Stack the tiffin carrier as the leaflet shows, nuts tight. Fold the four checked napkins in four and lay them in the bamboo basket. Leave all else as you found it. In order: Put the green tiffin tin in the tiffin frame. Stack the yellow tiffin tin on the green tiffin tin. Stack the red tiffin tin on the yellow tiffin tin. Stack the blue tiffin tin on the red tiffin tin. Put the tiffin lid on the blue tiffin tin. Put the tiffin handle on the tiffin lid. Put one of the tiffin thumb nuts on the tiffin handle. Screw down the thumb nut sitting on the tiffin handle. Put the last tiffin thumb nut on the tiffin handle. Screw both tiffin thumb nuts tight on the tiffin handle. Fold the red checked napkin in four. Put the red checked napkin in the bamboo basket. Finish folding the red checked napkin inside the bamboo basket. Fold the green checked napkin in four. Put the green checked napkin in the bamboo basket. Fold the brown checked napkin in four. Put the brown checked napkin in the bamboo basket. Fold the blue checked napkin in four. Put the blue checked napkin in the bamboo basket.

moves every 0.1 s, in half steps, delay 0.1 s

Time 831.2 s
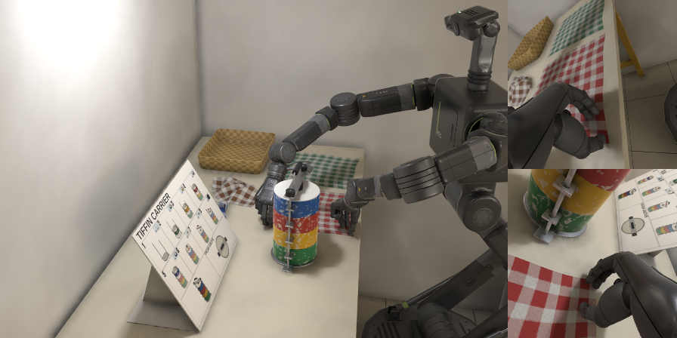C526 R515734632500600500455500411030t515524624i524570625m506569625r490540566l479539559e581663701 L575734619500600500523500403031t515477624i523430625m506431625r490460566l479461560e596645531

hold
R503504503497500500500t500504500i500496500m500496500 L503502500502500501500t500494500i500504500m500505500
R503502503495500503500 L501502498504500501500
Rm500496500 Lm500505500
R503504503t500504500i500496500m500496500 L502504501t500495500i500504500m500505500
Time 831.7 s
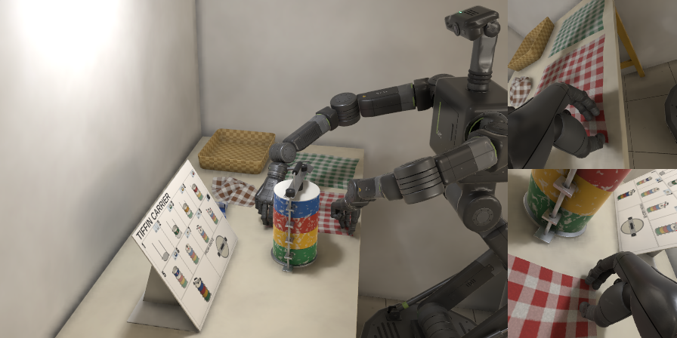C526 R515734632499600498455498411024t515527624i524566625m506565625r490540566l479539559e582664703 L575734619500600502523502403024t515473624i523434625m506435625r490460566l479461560e596645530

Rt500503500m500496500 L502504504t500495500i500504500m500505500
R505504507t500503500i500496500m500496500 L501504506i500504500m500505500
R505504507t500504500i500496500m500496500 L499504507t501494500i500504500m500505500
R505504509i500496500m500496500 L499504507t501494500i500504500m500505500
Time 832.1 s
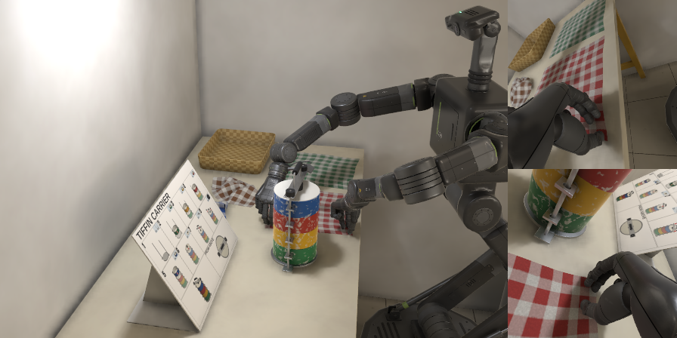C526 R516734632499600498455498411017t515530624i524562625m506561625r490540566l479539559e582664703 L575734619500600502523502403017t514471625i523438625m506440625r490460566l479461560e596645531

R505504507t500503500i500496500m500496500 L501504506t501494500i500504500m500505500
R505504507t500503500i500496500m500495500 L501504506t500493499i500504500m500505500
R505504507i500496500m500495500 L501506506t500492499i500504500m500505500
R506504508t500503500i500496500m500495500 L501506508t500493499i500505500m500505500
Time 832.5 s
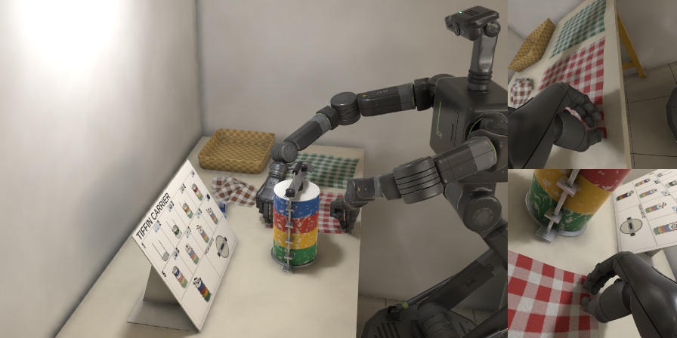C526 R516734633499600498455497411008t515534624i524557625m506556625r490540566l479539559e582664705 L575734620500600502523502403006t515466625i523443625m506447626r490460566l479461560e595646531

R506504508i500496500m500495500 Lt500494500i500505500m500505500
R505502509t500502501i500495500m500495500 L502504507t501494500i500505500m500505500
Rt500502501i500495500m500496500 Lt501493500i500505500
Rt500503501i500495500m500496500 Lt501492499i500505499
